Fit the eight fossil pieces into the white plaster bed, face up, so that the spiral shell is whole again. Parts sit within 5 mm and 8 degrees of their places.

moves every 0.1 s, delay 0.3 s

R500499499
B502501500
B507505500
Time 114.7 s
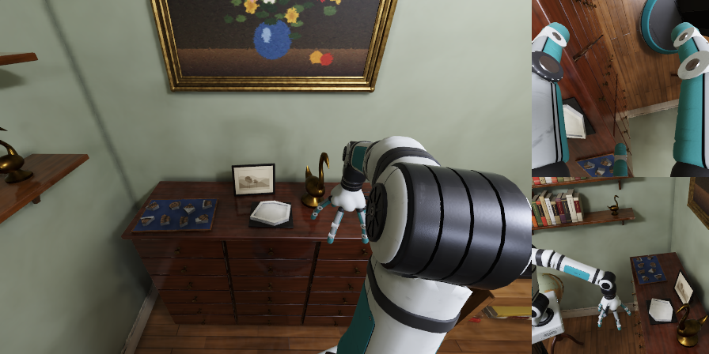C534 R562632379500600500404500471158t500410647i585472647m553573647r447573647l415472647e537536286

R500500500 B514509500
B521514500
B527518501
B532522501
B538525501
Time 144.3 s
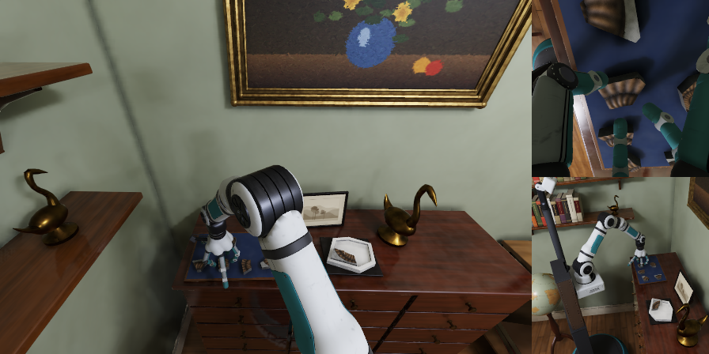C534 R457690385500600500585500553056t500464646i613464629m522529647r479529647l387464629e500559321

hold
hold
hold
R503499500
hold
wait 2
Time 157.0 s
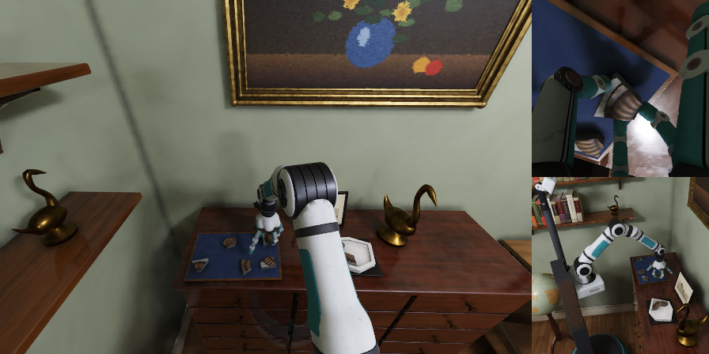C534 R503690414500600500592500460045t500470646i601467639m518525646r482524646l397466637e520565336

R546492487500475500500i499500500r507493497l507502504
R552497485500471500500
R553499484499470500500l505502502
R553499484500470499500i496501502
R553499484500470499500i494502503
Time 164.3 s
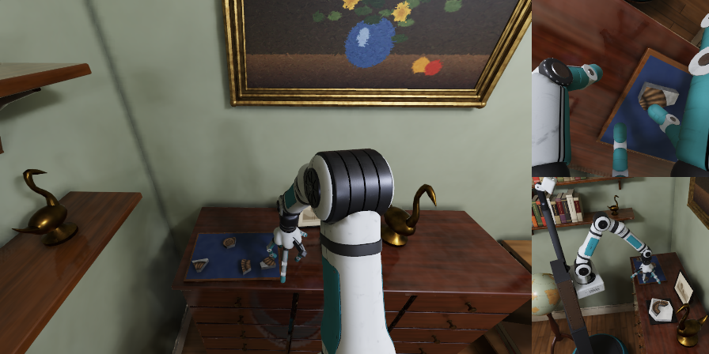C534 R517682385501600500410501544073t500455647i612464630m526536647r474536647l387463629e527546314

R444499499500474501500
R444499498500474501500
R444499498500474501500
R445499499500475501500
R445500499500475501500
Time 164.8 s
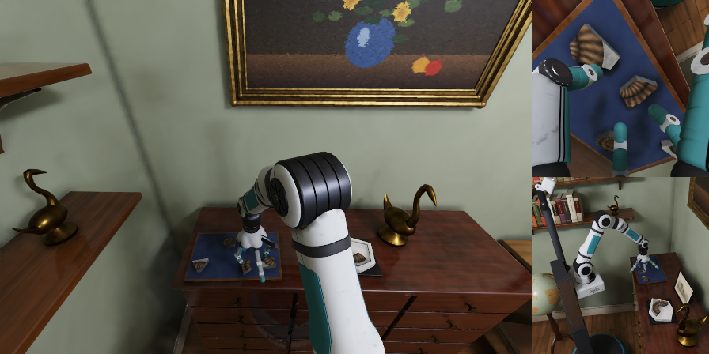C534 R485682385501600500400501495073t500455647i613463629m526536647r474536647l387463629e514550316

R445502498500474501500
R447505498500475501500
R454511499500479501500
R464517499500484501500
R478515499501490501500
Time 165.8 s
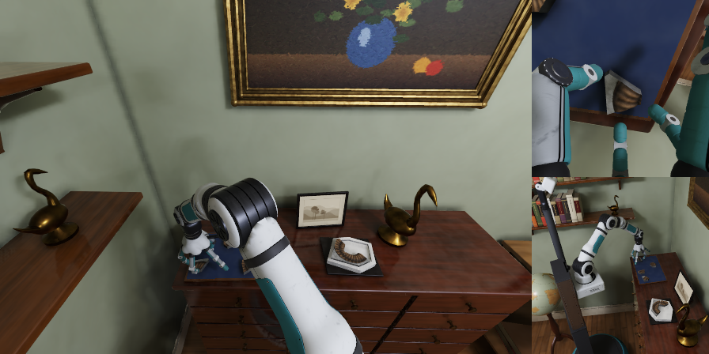C534 R436690385501600500432500426073t500455647i613463629m526536647r474536647l387463629e490567322

hold
R502499500
hold
hold
hold
R502504499
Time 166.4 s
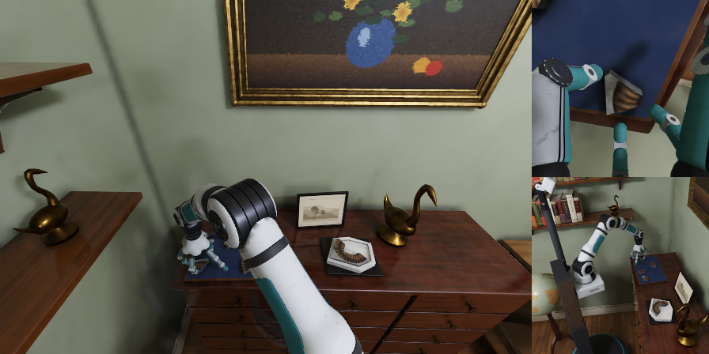C534 R435690386500600500433500426073t500455647i613463629m526536647r474536647l387463629e489567323

R503510499t500503500m498498500r502498500
R503509499t500503499m499498499r501499499
R502505500t500506499i498501502m497496499r503496499l502501502
R501502499t500503500i499500500r502498500l499500500
R501500499t500505500m497496500r503495500
Rt500507500i501500499m495494500r505494500
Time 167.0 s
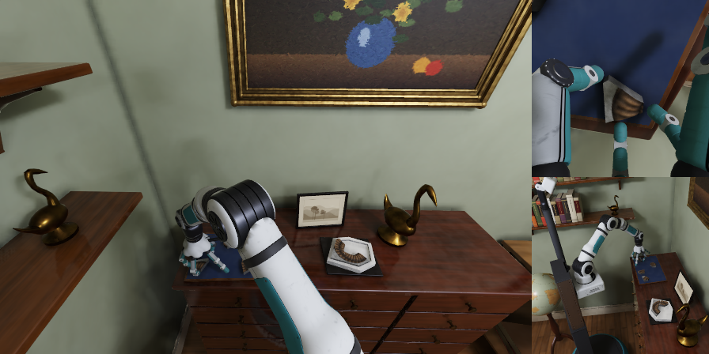C534 R436693385500600500433500426070t500457647i613463629m525534647r475535647l387463629e489568324

Rt500505500m495493500r506492500
Rt500501500m500500501r500501500
Rt500505498i499500501m498498499r501498499l500500499
Rt500509496i495502505m496495497r503495497l503501502
R502498499t500512495i494502505m494492496r506492496l506502505
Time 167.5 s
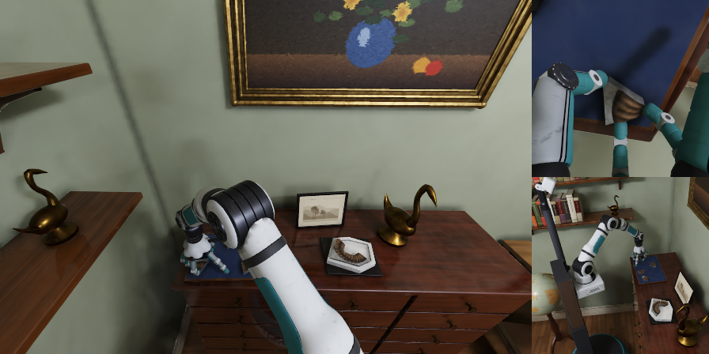C534 R436694386500600500433500426057t500463647i613463629m522529647r479529647l388464630e488569324

R501492499t500511496i494502505l506502505
R502485499i494502505m495491497r506491497l504501503
R508478500500502500500i494502505l502501502
R516473501500505500500i494502504l501500501
R529476501500509500500i494502504r505492497
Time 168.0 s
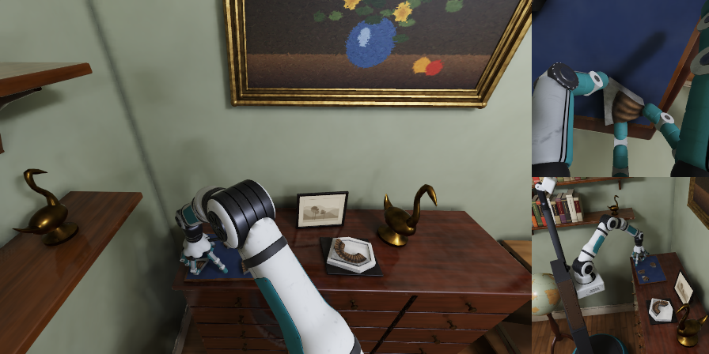C534 R436692385500600500433500426056t500465646i606466635m521529646r479530646l398467638e489568324

R541483501500513500500i495502503
R550491502500517500500i494502504
R556497503500519500500
R559499503500519500500i495501503
R559499502500519500500i498500501
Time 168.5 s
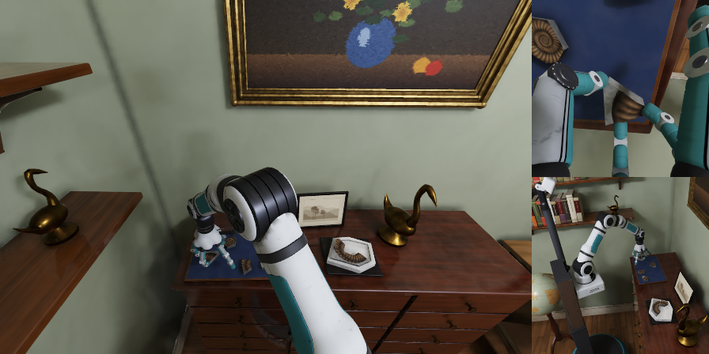C534 R450682386500600500421500438056t500465646i598468641m521529646r479529646l400467640e497559320

R559499502499520499500
R559499502499520499500
R559499502500519500500
R559499503500519500500
R559499503500520499500
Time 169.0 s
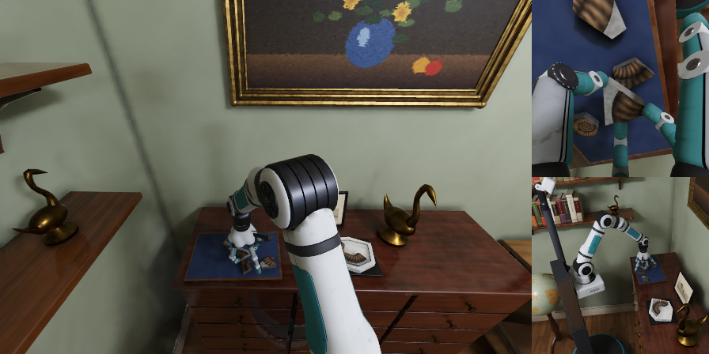C534 R482682387500600500404500472056t500465646i593469644m521529646r479529646l401467640e512551318

R559498502500520499500
R558499502500519499500
R558499503500519499500
R559499503500519499500
R559499502500520499500
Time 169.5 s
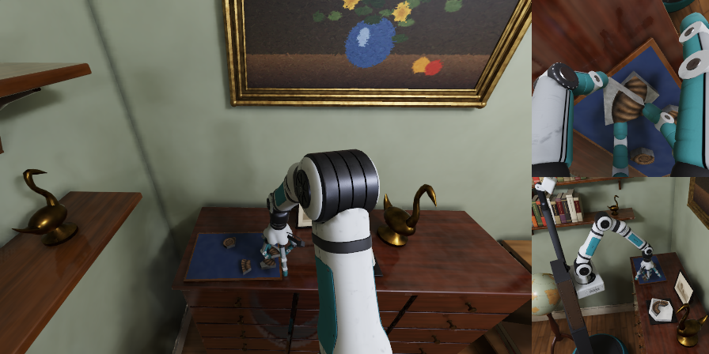C534 R514682388499600500401499510056t500464646i593469644m521529646r479529646l401467640e525548316

R558499502500520499500
R558499503500519499500
R558499503501519500500
R558499502500520500500
R558499502500520499500
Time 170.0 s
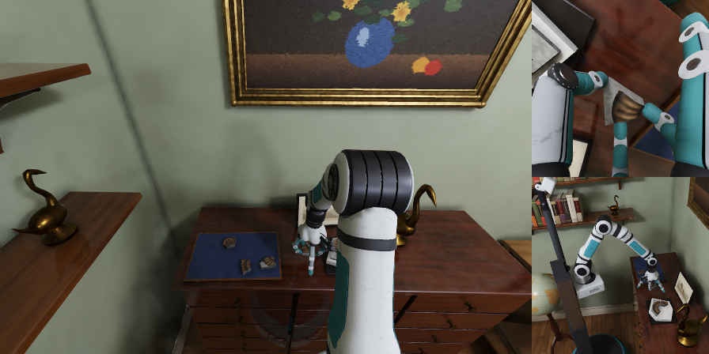C534 R546682390500600499411500546056t500464646i593469644m521529646r479529646l401467640e537548317

R558499503500519499500
R558499502500519499500
R556500502500519499500
R551504502500517499500
R543507501500515499500
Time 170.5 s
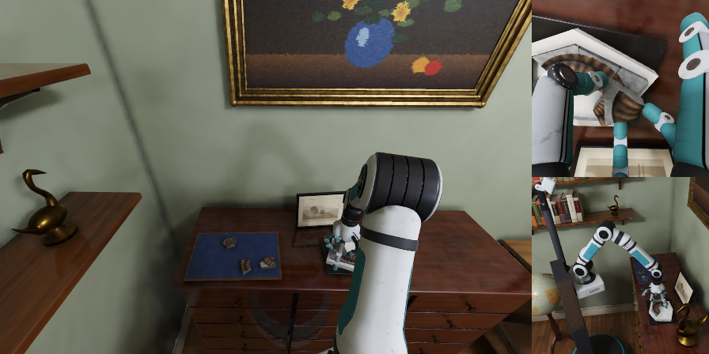C534 R579682391499600500435500576056t500464646i593469644m521529646r479529646l401467640e550551319

R530507501501511499500
R518504500501506499500
R508501499500503499500
R501499498500501500500
hold
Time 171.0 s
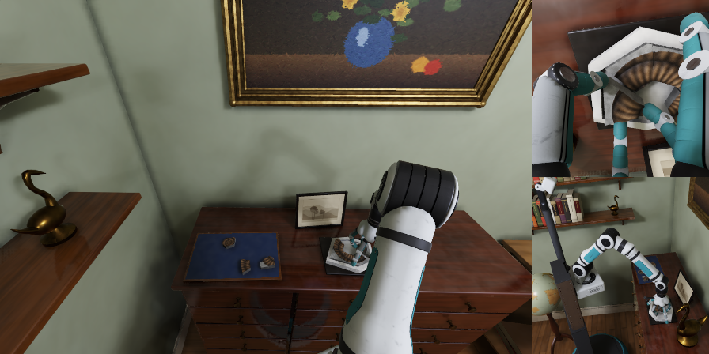C534 R601685392499600500458500591056t500464646i593469644m521529646r479529646l401467640e562558323

hold
hold
hold
R499499498
R498499498
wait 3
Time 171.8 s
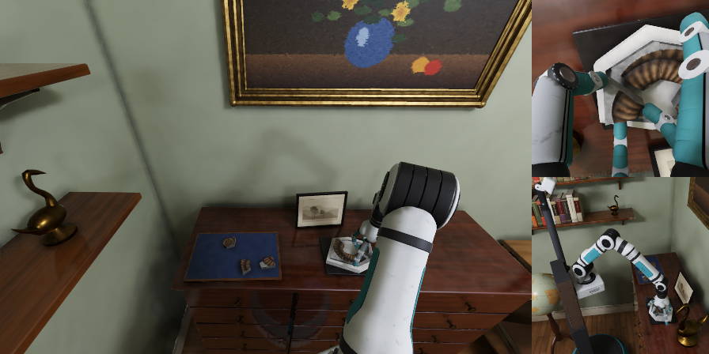C534 R603685392500600500459500591056t500464646i593469644m521529646r479529646l401467640e563559323

R499500499
R499502500
R499505500
R499508499
R500508499
R500507498
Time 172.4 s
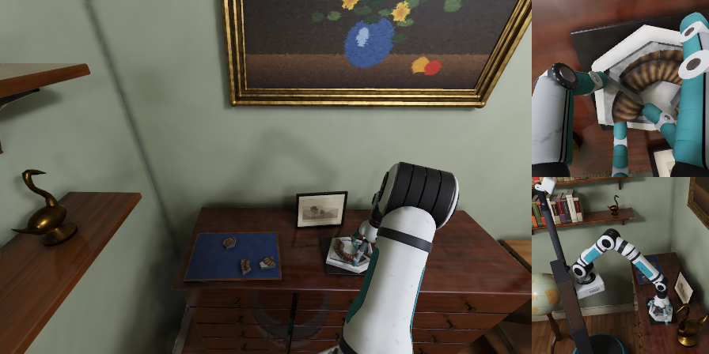C534 R602686392500600500459500591056t500464646i593469644m521529646r479529646l401467640e563559324

R500505495
R500502493
R500500495
Rt500508498i499500500m496493498r504493498l499500500
R500500498t500502499i499500500m499498499r501498499
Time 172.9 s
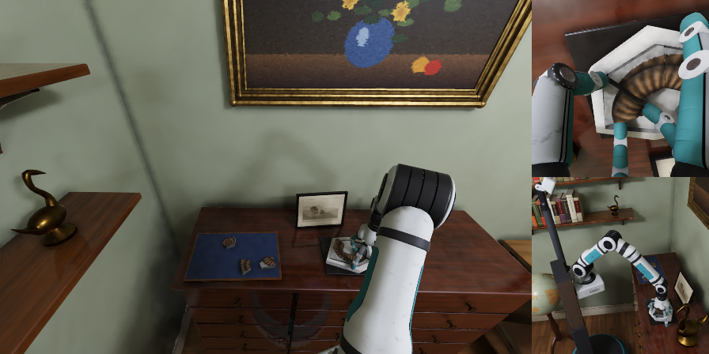C534 R602691392500600500459500591056t500464646i593469644m521529646r479529646l401467640e564561325

Rt500499500i501500500m500501500r500501500
Ri501500500
Rt500499500m501500500r499500500l501500501
Rt500498500m501500500r499500500
Rt500497500m502501500r499501500l501500501
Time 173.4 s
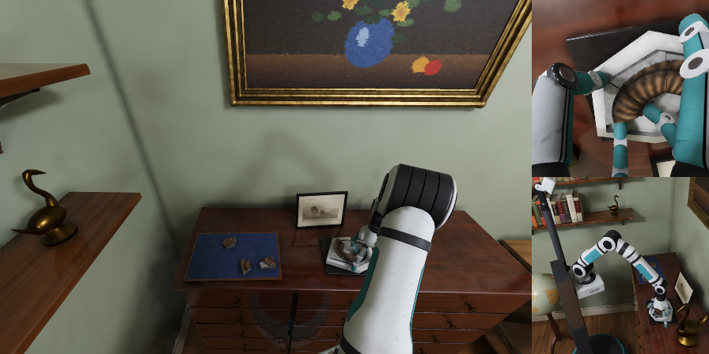C534 R603691391500600500459500591058t500464646i593469644m522530647r478531646l401468640e564561325

Rt500497500r499501500
Rt500497500
Rm500501500
hold
hold
R499492499l499500500
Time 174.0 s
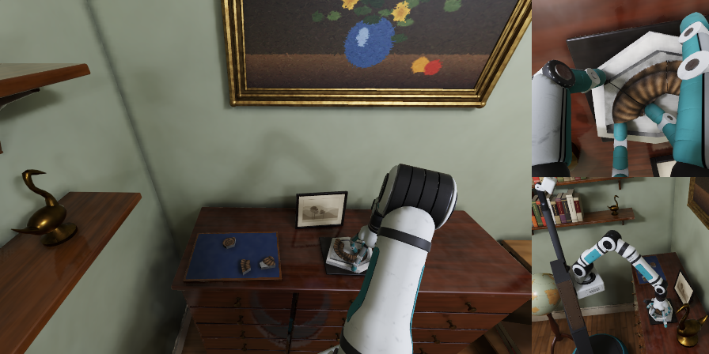C534 R603691391500600500459500591064t500460646i593469644m524532647r477532647l401468641e564561325

R499485499t500498501m501501500r499502500
R496480498500501500500t500495501i509497494m503504500r497504500l493498495
R492478498500504500500i514496490m503504500r497504500l491497493
R481483497500508500500i514496490l491497493
R469492497500513500500i511497492
R458497496500518500500i507498494m501501500r499501500
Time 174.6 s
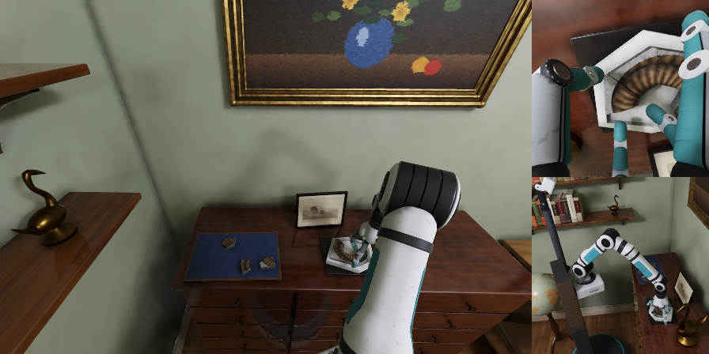C534 R601685390500600500461500592070t500456647i597468641m525535647r475535647l398467638e563558323

R451499495500522500500t500499500l496499496
R447499495500524500500i503499497l496499496
R447499495500524500500
R447499494500523501500
R447499494500523501500
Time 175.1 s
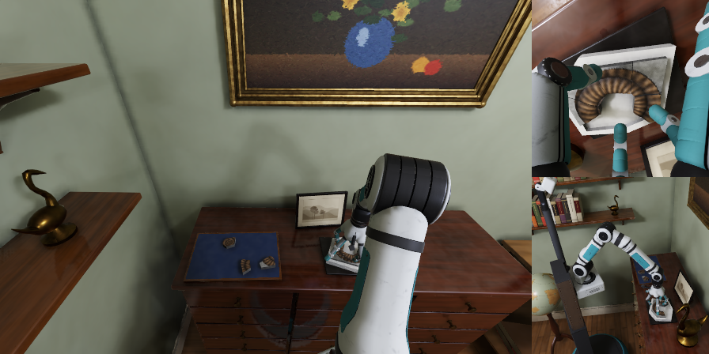C534 R581682390500600500492500600075t500454647i609465632m527537647r473537647l391465633e553552319

R447499495500524501500i503499497
R447499495500524501500
R448499495500524500500
R448499495501524500500
R448499495501523501500
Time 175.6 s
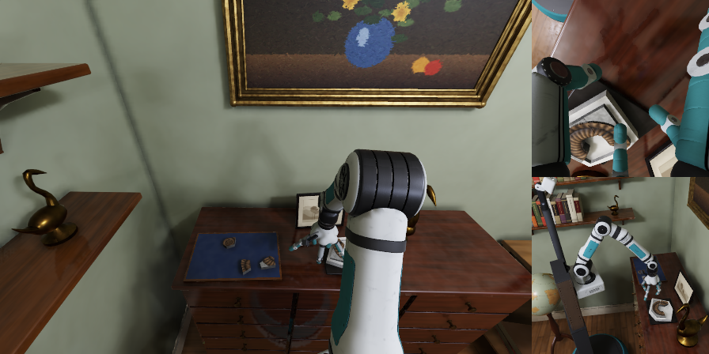C534 R551682388500600500537500593076t500454647i611464631m527537647r473537647l391465633e541548316

R448499495500523501500
R448502495500524501500
R450505495500523501500
R457512496500520501500
R466517497500516501500
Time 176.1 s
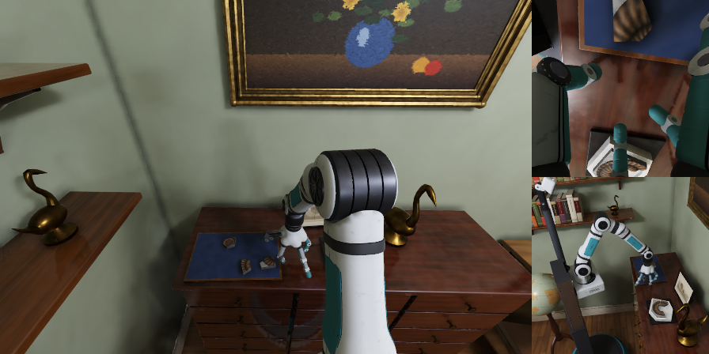C534 R522682386501600500574499567076t500454647i612464630m527537647r473537647l391465633e530546315

R479516498500510501500
R491511498500505501500
R498505498
hold
hold
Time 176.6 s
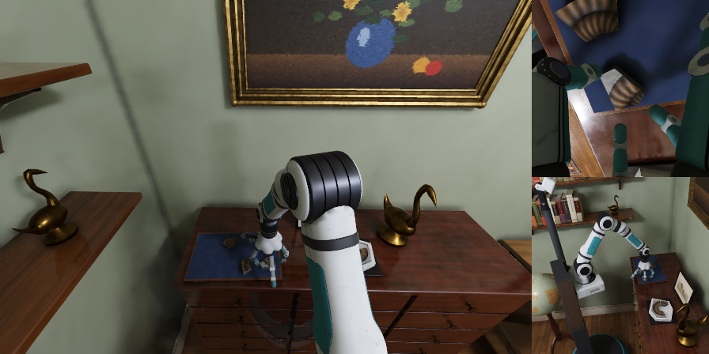C534 R503689385501600500591499542076t500454647i612464630m527537647r473537647l391465633e521550319

hold
R501499500
hold
R502502499
R502508500
R502510500t500504500i501499499m498497500r502497500
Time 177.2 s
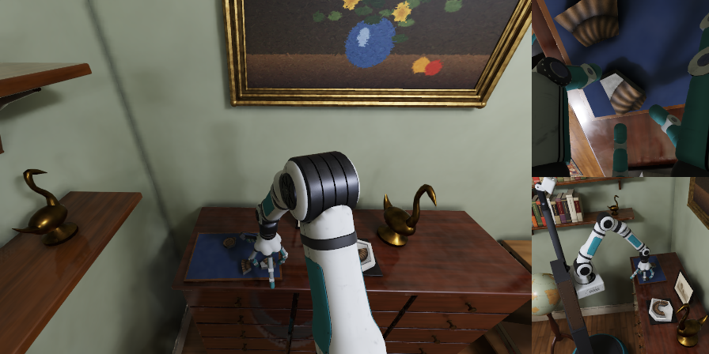C534 R502690385500600500591500541076t500454647i612464630m527537647r473537647l391465633e520551320

R502508500t500503499m498498499r502498499
R501504500t500507499i499500501m496495499r504495499l498499498
Rt500502500i501500499m499498500r501498500l496499496
Rt500504500m497496500r503496500
Rt500506501m496495501r504495501
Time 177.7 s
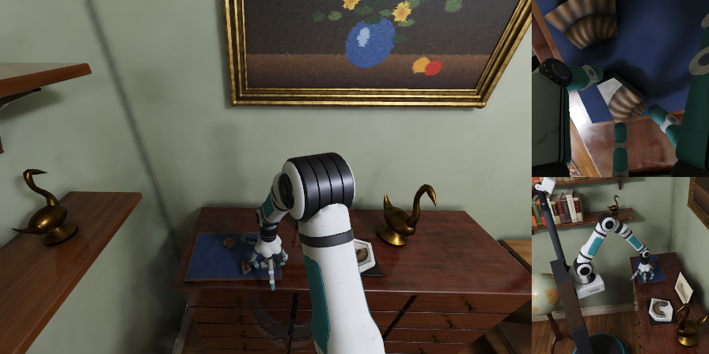C534 R502694385500600500591500541071t500457647i612463630m526535647r474535647l391465633e519553322

Rt500507500m494492500r506492500
Rt500499500m497496500r499500500
Rt500504498i501500499m499498498r502497498
Rt500509496i498500501m497495497r504494497l499499499
Rt500514496i495501504m495493497r506492497l503501502
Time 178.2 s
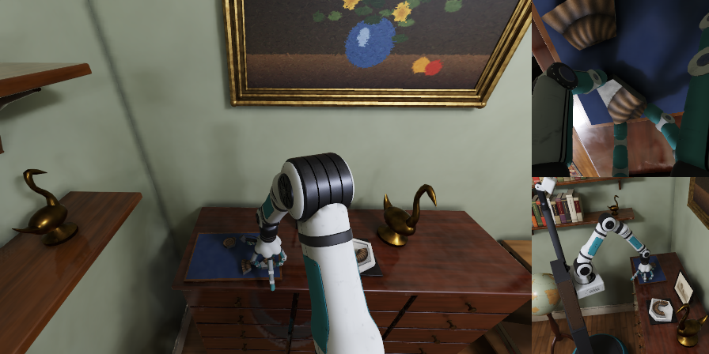C534 R502694385500600500591500541059t500462647i611464631m522530647r478531647l391465633e519553323

Rt500512496i494502505l505501504
R502495499i495502504m495492497l505502504
R502489499i497501502r505491497l503501502
R504482500500498500500i498501501l502501501
R510475501500493500500
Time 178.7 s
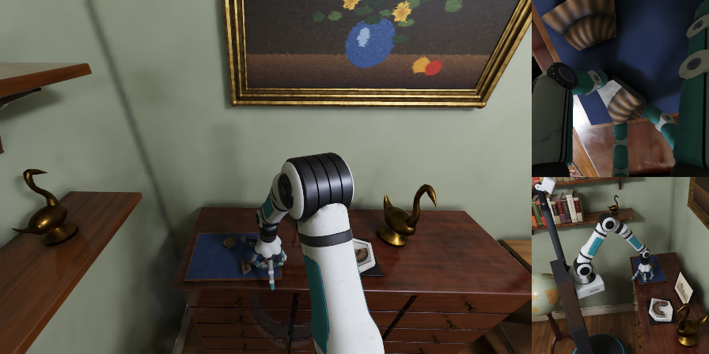C534 R502694385500600500591500541058t500463646i603466638m521530646r478531646l397466638e519553323

R521474503500485500500
R533480506500476500500
R543489508500468500500
R549495509500464500500
R551498510500462500500
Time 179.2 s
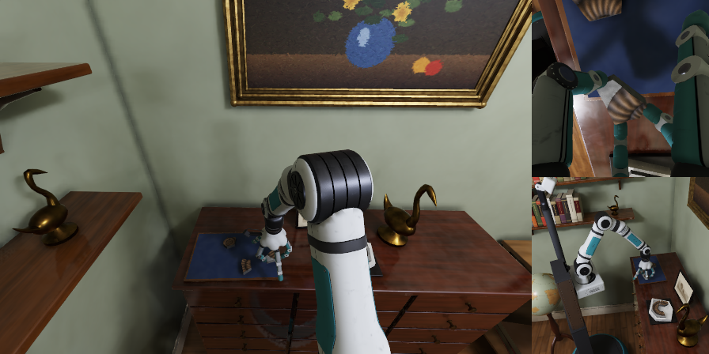C534 R509683386500600500583500556058t500463646i596469643m521530646r478531646l404469643e523548317

R551499510500461500500
R552499509500461499500
R552499509500461499500
R551499509500461500500
R550499509501461500500
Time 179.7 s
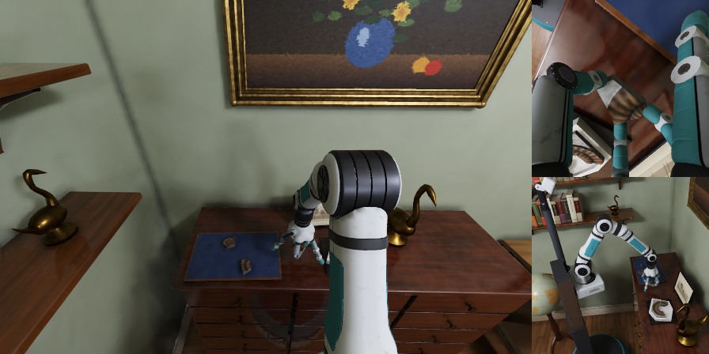C534 R536682391499600500526500596058t500463646i595469643m521530646r478531646l404469643e533548318

R551499510501461499500
R551499510500461499500
R552499509500460499500
R553500509501459499500
R553500509501459499500
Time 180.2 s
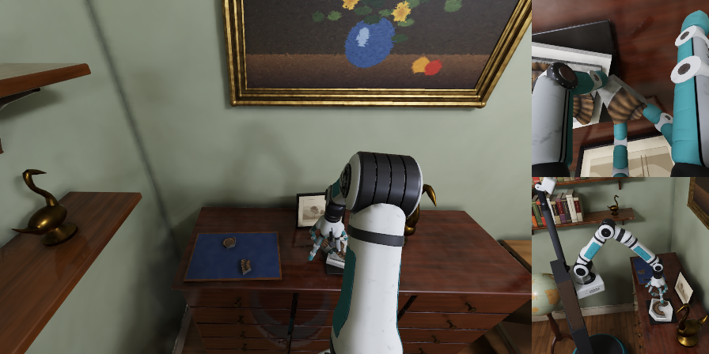C534 R564682397499600500453500588058t500463646i595469643m521530646r478531646l404469643e545552321

R550502509500461499500
R545505509500465499500
R535507507500472500500
R523506503500482500500
R511503501501490499500
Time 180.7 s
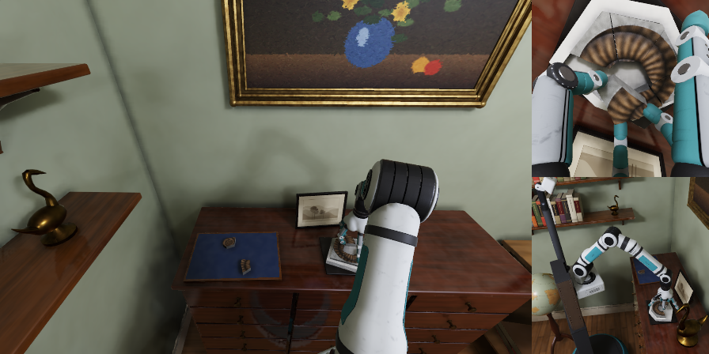C534 R592683402500600500405500532058t500463646i595469643m521530646r478531646l404469643e557559326

R503499499
hold
hold
R500499499
hold
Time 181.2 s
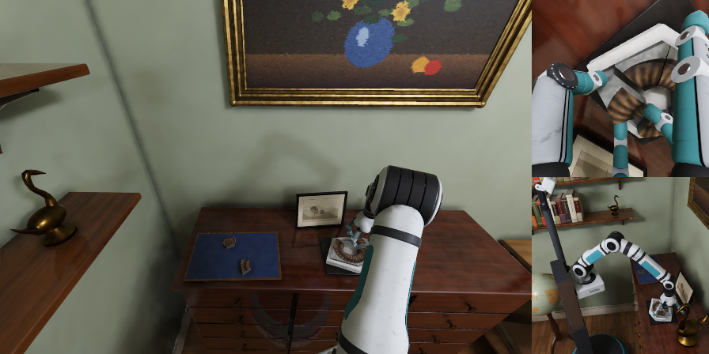C534 R601685403500600500400500507058t500463646i595469643m521530646r478531646l404469643e563564329

R499499499
R498500498
R498502497500501500500
R498505498
R499508498
R499509499
R500508499
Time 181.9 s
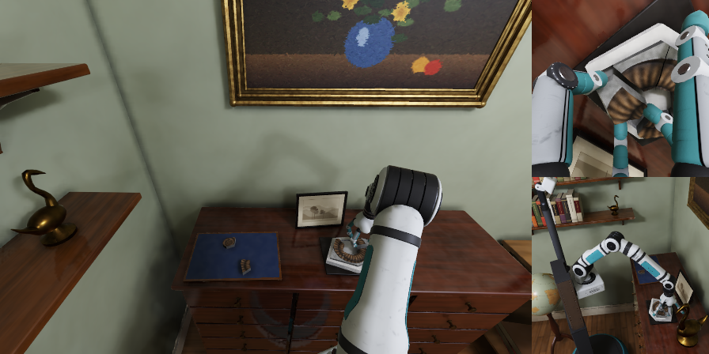C534 R601686403500600500400500508058t500463646i595469643m521530646r478531646l404469643e563564329

R503504499
R506501499
R504500499
R500500499t500508498i504499498m497494498r503493498l497499498
Rt500503499i501500499m499498499r501497499l499500499
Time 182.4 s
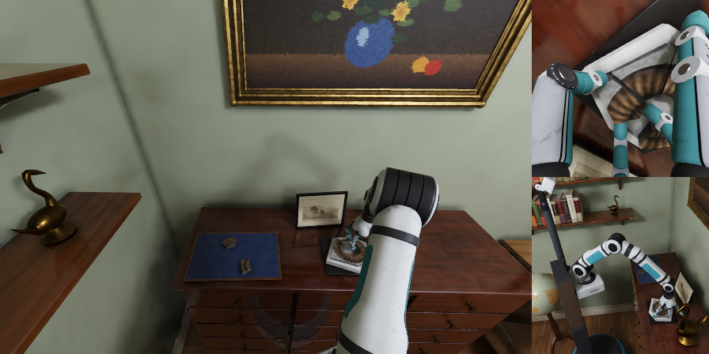C534 R602691403500600500400500509058t500463646i595469643m521530646r478531646l404469643e564567331

Rt500499500i499500500m500501500r499500500l499500500
hold
R500500499t500499500i497501502m500501500r499501500l498499499
Rt500499500i499500501
Rt500496500i501500500m502503500r498502500l497499498
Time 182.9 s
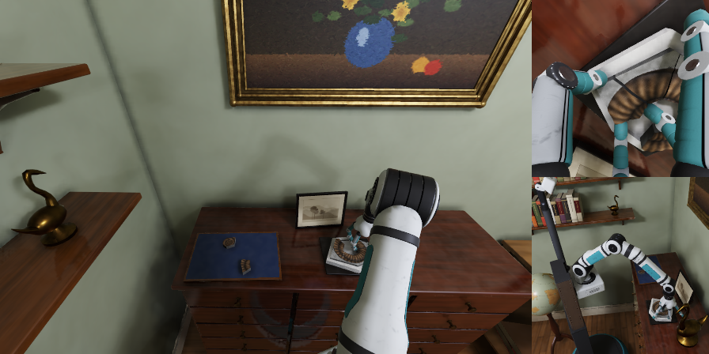C534 R603691403500600500400500509060t500462647i596469643m522531646r478531646l406470644e565567331

Ri503499499r497502500
R500499499t500496500i504499498m501502500
Rt500497500r496502500
hold
hold
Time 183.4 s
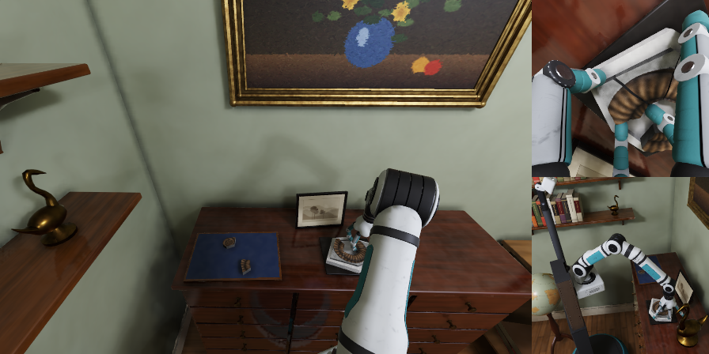C534 R603691403500600500400500509064t500460646i596469643m524533647r478533646l404469642e565567331

Rr496502501
Ri511496492m501500500r497501501l488496491
Rt500501500i514495489m499498499r499499500l484495487
R499498499t500505499i510497492m497495499r501496500l489496491
R499493499t500507498i500500499m496494498r502495499l499499499
R499486498t500506499i494502505m497495499r502495499l504501503
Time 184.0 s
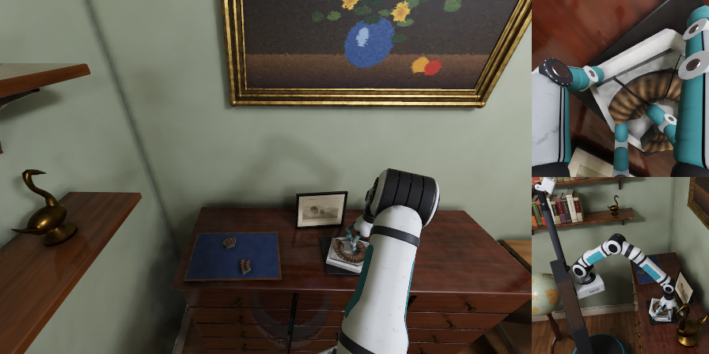C534 R603691403500600500400500508067t500457646i601468640m524534647r477534646l401468641e565567331

R496480497t500506499i494502505m496495499r503495499l505502504
R491477497t500507499i494502505m496494499r504494499l504501503
R479483495500499500500t500507499i494502504m496494499r504494499l502501501
R467492493500498500500t500497502i509497492m502502502r499502502l488496490
R454497491500497500500t500496502m502503502r498503502
